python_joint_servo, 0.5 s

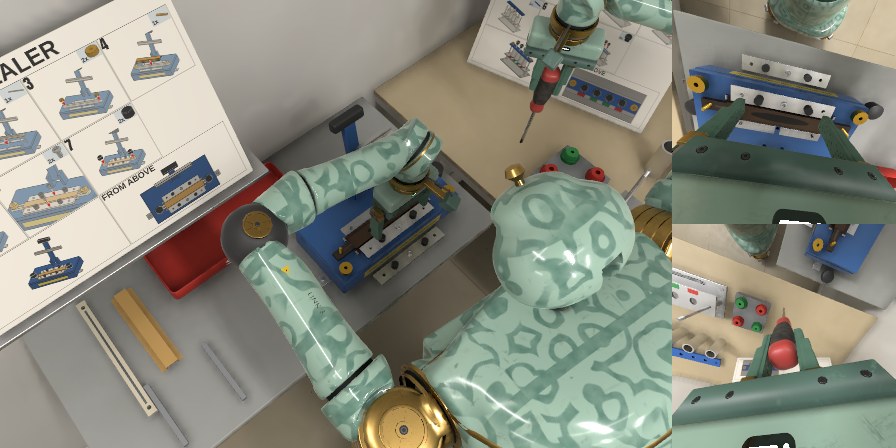R joints 154 61 -116 110 -106 129 -128, 409 -316 285, 0 0 -100, 78 63 0, 29. L joints 112 9 -96 103 -111 100 -113, 410 -25 108, 0 0 -100, -10 99 0, 104. Torso joints 267. Base. Camera 1 392 1096, 41 -27 -87, -55 -83 1
right.servo_j([2.681, 1.061, -2.016, 1.922, -1.846, 2.245, -2.239])
right.gripper.move(0.029)
left.servo_j([1.956, 0.158, -1.679, 1.790, -1.931, 1.754, -1.967])
left.gripper.move(0.104)
torso.move(0.267)
base.move(0.000, 0.000, 0.000)

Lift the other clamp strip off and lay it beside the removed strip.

right.servo_j([2.681, 1.060, -2.015, 1.922, -1.846, 2.244, -2.238])
right.gripper.move(0.000)
left.servo_j([1.893, 0.162, -1.704, 1.805, -1.992, 1.714, -1.925])
